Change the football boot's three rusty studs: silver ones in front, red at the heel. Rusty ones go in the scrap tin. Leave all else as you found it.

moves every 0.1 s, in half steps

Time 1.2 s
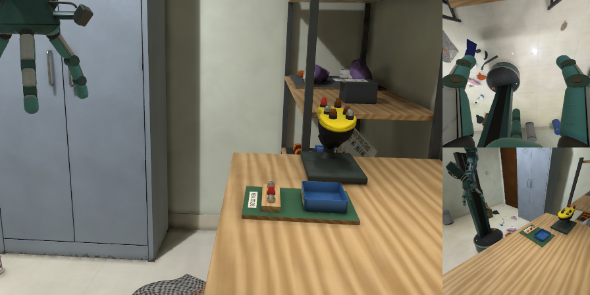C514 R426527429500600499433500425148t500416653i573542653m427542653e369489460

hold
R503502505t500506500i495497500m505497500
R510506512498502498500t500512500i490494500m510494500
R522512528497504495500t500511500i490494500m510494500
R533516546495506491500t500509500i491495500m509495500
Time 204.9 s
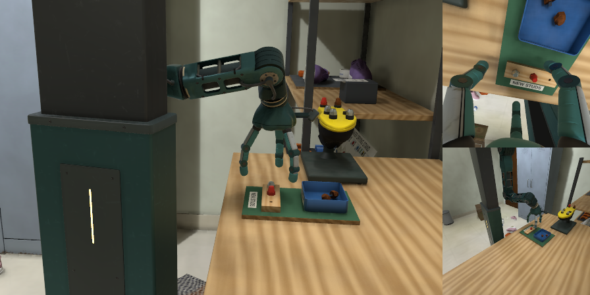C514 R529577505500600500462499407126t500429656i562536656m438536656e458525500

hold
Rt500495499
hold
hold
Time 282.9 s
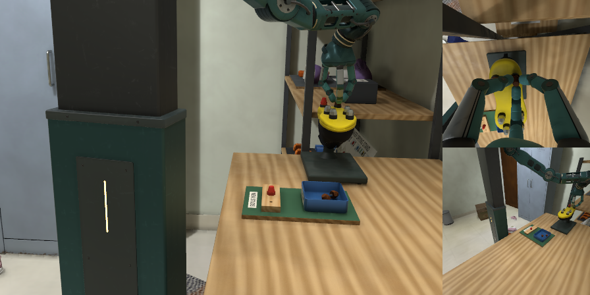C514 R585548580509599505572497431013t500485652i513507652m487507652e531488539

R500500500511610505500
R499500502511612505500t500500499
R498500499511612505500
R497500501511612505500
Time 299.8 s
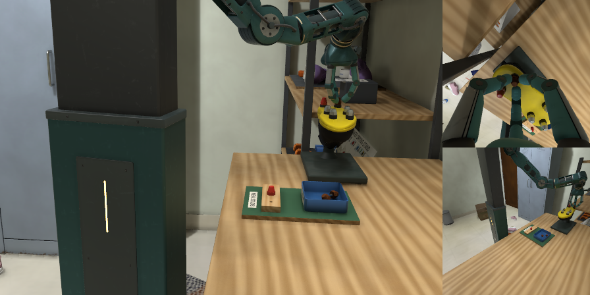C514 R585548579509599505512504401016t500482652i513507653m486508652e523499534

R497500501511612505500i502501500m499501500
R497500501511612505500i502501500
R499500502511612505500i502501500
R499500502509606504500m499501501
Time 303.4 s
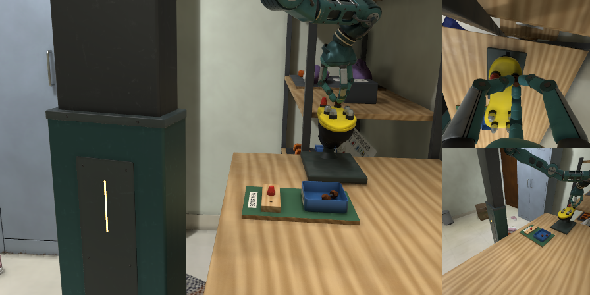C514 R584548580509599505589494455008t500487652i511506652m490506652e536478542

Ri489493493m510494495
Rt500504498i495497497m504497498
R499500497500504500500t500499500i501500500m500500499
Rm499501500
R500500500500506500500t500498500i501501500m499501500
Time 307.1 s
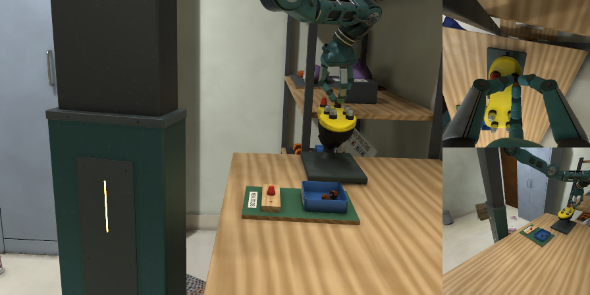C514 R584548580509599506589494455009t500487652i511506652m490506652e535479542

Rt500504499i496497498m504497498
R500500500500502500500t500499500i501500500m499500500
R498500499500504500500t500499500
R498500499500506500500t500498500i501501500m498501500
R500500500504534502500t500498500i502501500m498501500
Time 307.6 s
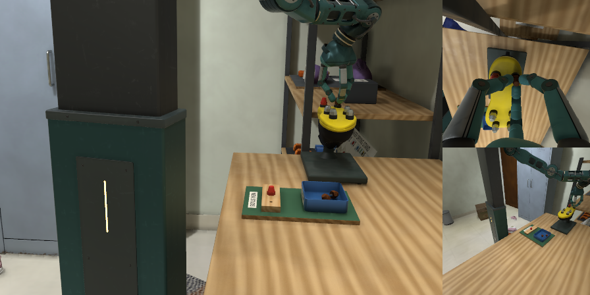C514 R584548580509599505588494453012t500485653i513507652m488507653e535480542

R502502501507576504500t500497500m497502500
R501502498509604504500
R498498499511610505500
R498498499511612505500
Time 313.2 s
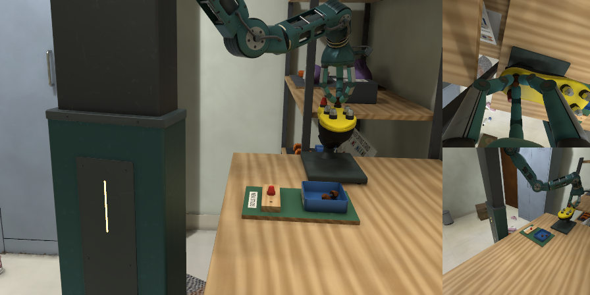C514 R584548580509599505467508406011t500485653i512507653m488507653e515506533

R500502500496458498500t500507496i490494495m508495495
R500500500493422496500t500510495i487493493m511494493
R502500501491404496500t500508496i490494494m508495495
R502500501491398496500t500508496i490494494
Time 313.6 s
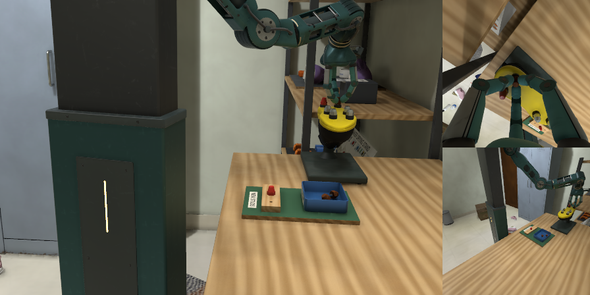C514 R584548580509599505519503402009t500486652i510506652m489506652e521501534

R500500500491398496500t500509496i488493493m510494494
R500500500491398496500t500510495i487492492m511493493
R500500500491398496500
R500500500491406496500i487492492
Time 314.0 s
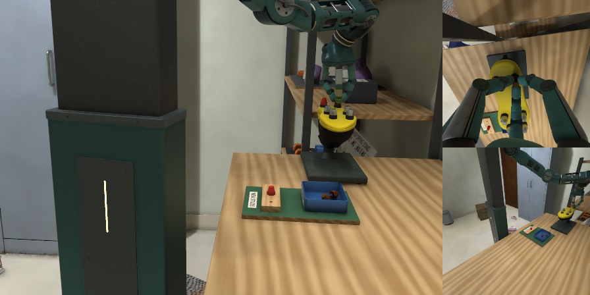C514 R585548580509599505579496439008t500487651i510506652m489506651e531487539

R498500499495438497500i487492492
hold
hold
hold
Rt500505498i493496496m506496497
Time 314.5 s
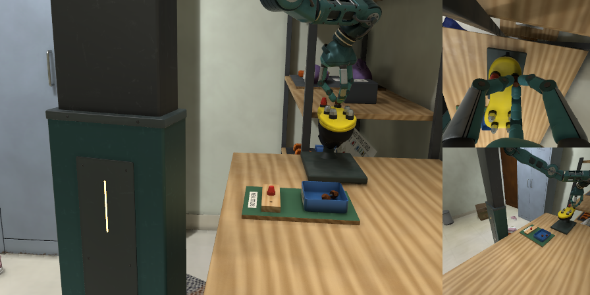C514 R584548580509599506589494455008t500487651i510506652m489506651e535479542

R498500499500502500500t500499500i499500500m500500501
R498498499500504500500i501500500m499500500
R500498500500512500500t500498500i501501500m499501500
R500500500504544502500t500498500i501501499m498501499
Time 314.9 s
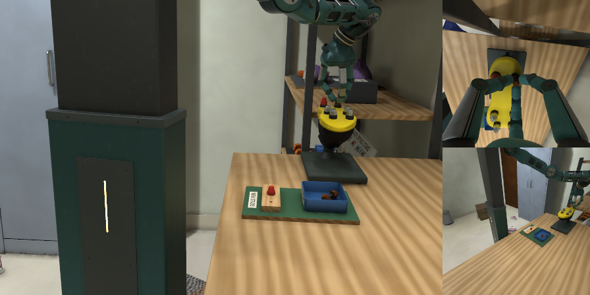C514 R584547580509599505586495449012t500485652i512507653m488507652e535480542

R500500500507582504500
R498500499511604505500
R498500499511610505500
R498500499511610505500i503502500m499501500
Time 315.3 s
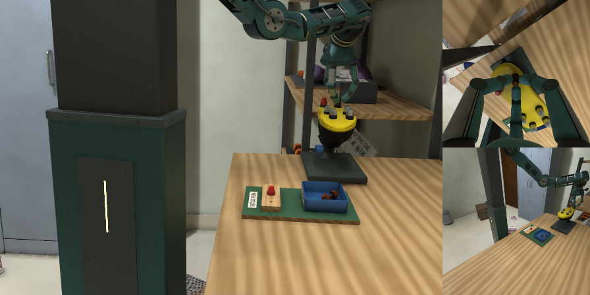C514 R584548580509599505531502405015t500483652i513507652m487508651e526496536

R500500500511612505500t500499500m498501500
R499500502511612505500m498501501
R497500501511612505500
R497500501511612505500t500499501
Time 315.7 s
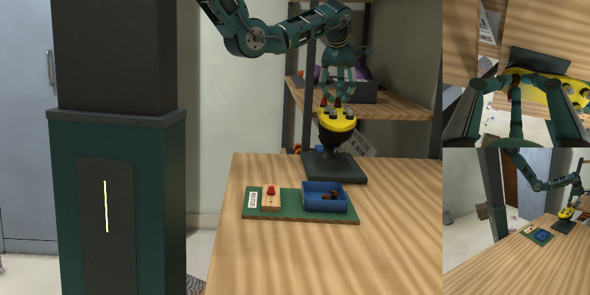C514 R584547580509599505454508412019t500483652i516509652m485509652e515506533

R499500502511608505500
R500500504507570504500
R499500502502530501500
R500500500
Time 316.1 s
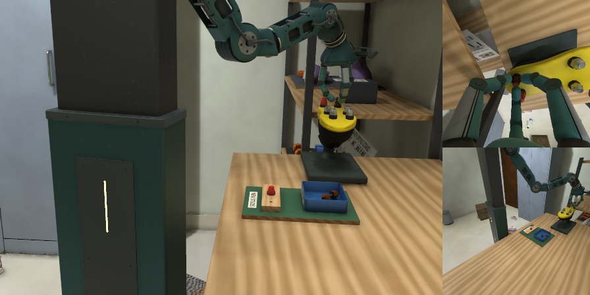C514 R584547580509599505422510438019t500482653i516509652m485509652e510509535

hold
Rt500503500i499499500m502499500
R500500500500498500500t500506500i496498500m504498500
hold
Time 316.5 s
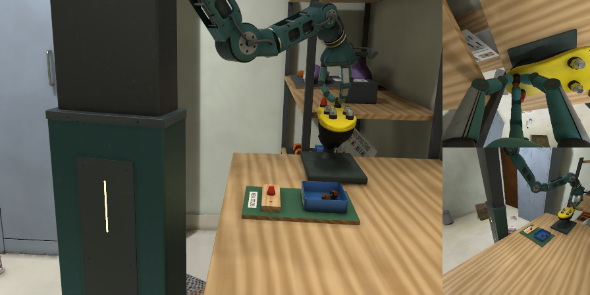C514 R584548580509599505422510438014t500485653i514508652m487508653e510509535

R500500500500496500500t500506500i496498500m504498500
Rt500501500i496498500m500500499
R500502500500496500500t500500499i496498500m500500499
R498502499500492500500t500504498i498499499m503498498
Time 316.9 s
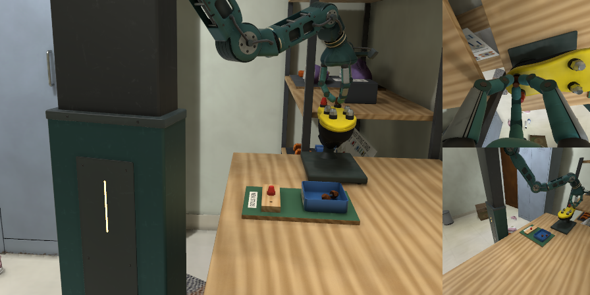C514 R585548580509599505424510436011t500486653i511506653m487508652e510509535

R498502499496458498500t500509496i494497496m509495496
R498502499491420496500t500511496i491495495m512493495
R500502500489396495500t500511495i491495494
R499502497489388495500t500512495i490494494m512493494
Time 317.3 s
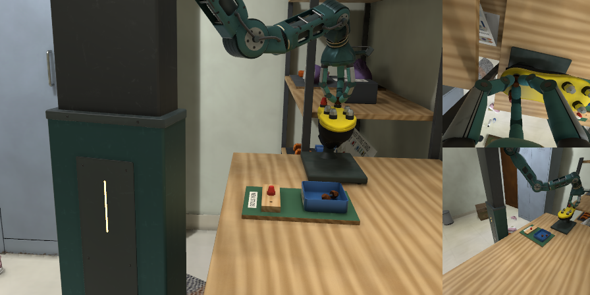C514 R585548580510599504470507405008t500488653i510506652m488507652e514506534

R499502497491386496500t500512494i488493493m513492493
R499502497491388496500t500513494i488493493
R501502498490388497500
R501502498488388496500
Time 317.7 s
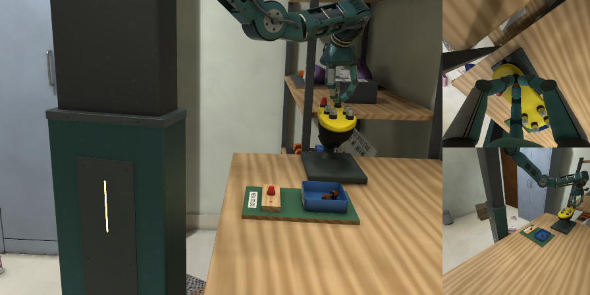C514 R584547580509599505547500412008t500488653i510506652m489507652e525496536

R499502497489394495500
R502502496491400496500
R502502496492426498500
R500502496496462500500m513491492
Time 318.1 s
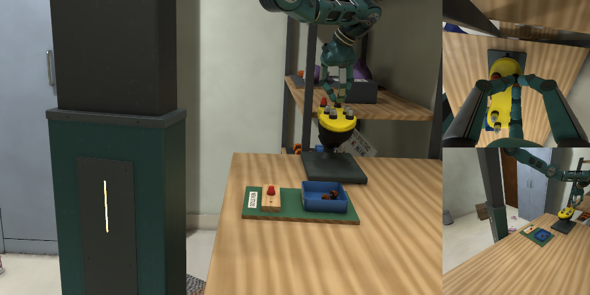C514 R584547580509599506589495454008t500488653i510506652m488507652e535480542

R500502496498490499500
hold
hold
Rt500511494m513492492
R502502496t500506498i494497497m506496497
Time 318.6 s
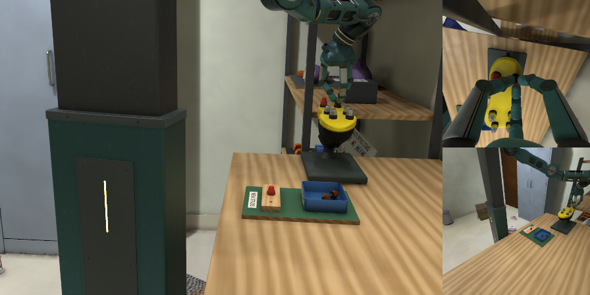C514 R584547580509599506590495456008t500488653i510506652m488507652e536479542

R502502496498504499500t500499500i499500500m500500501
R502502496498506499500i501501500m499501500
R502502496500512500500t500499500i502501500m499501500
R501502498504546502500t500498499i502501499m498501499
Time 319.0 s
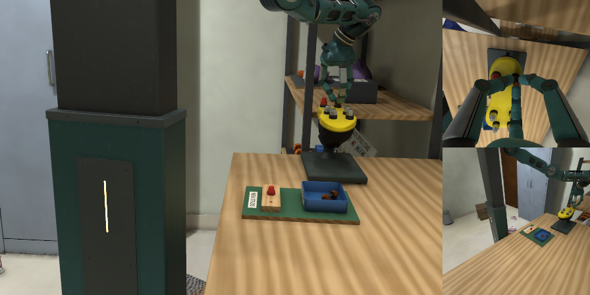C514 R584547580509599505588495452012t500486653i512507652m487507653e535480542

R501502498507582504500t500497499i503501499m497502499
R499502497509604504500t500497499m497502500
R500500500511612505500t500497499m498501500
R499500502511612505500t500498500
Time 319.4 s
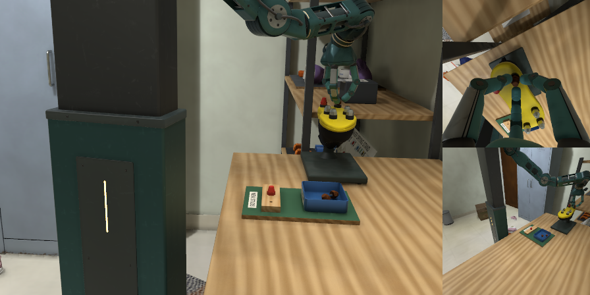C514 R585548580509599505540501408018t500482652i514508651m485509652e526496536

R497500501511612505500
R497500501511610505500i500500501
R497500501511612505500i501500501
R499500502511612505500t500501500
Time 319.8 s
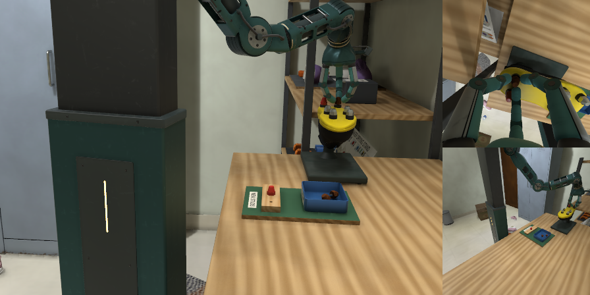C514 R585548580509600505464508407020t500481653i515509652m484509652e515506533

R499500502511608505500
R499500502507572504500
R499500502
hold
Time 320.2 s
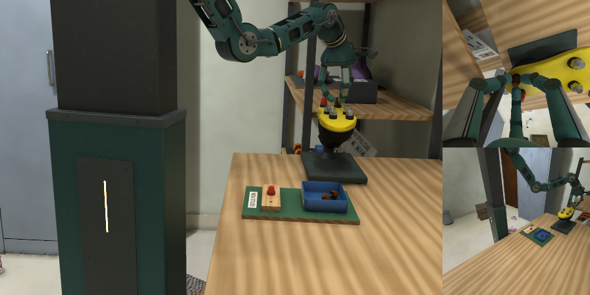C514 R584547580509599505422510438019t500482653i515509652m485509652e510509535

R500500500500500500500
hold
Rt500502500i498499500m501499500
Rt500505500i496498500m504498500
